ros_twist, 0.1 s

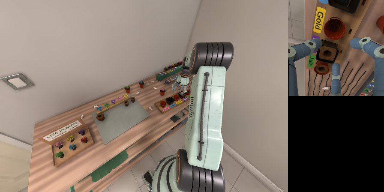R 377 -419 973, -1 -1 -100, 96 -27 0, 58, tips 0 -37 147, 32 18 147, -32 19 147. Base. Head -33 46. Camera 39 166 1535, 58 -38 -72, -55 -84 0

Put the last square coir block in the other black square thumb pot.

twist: {linear: {x: 0.063, y: 0.220, z: 0.020}, angular: {x: 0.00, y: 0.00, z: 0.00}}
gripper: {position: 0.058}
thumb: {thumb_x: 0.000, thumb_y: 0.000, thumb_z: 0.000}
index: {index_x: 0.000, index_y: 0.000, index_z: 0.000}
middle: {middle_x: 0.000, middle_y: 0.000, middle_z: 0.000}
cmd_vel: {linear: {x: 0.000, y: 0.000}, angular: {z: 0.00}}
head: {pan: 0.00, tilt: 0.00}
